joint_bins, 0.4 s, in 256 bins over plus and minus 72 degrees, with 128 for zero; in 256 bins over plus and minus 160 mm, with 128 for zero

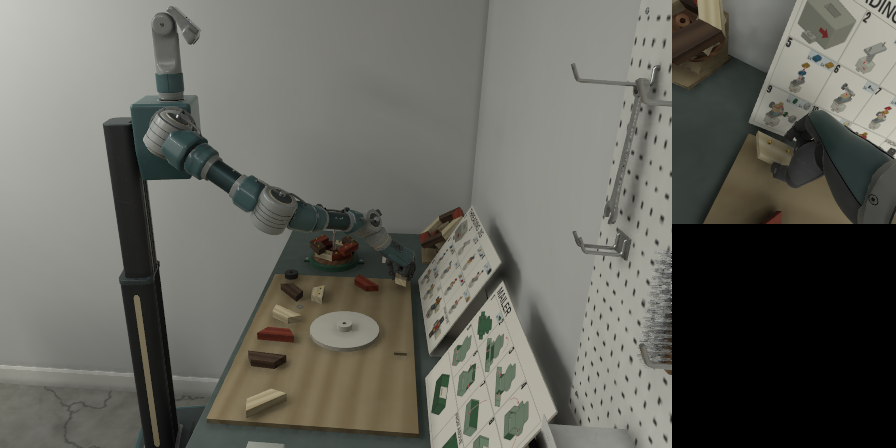R joints 57 27 -77 60 34 -44 73, 710 -133 914, 7 20 -98, 95 -31 1, 16, tips 15 24 124, 15 68 125, 6 43 67, -10 40 60, -21 40 54. Torso joints 871. Base. Camera 328 -1614 1648, 11 93 -35, 99 -12 0

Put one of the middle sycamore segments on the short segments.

131 132 126 144 139 128 109 4 128 128 128 128 128 128 128 129 127 128 129 127 128 129 127 128 128 128 128
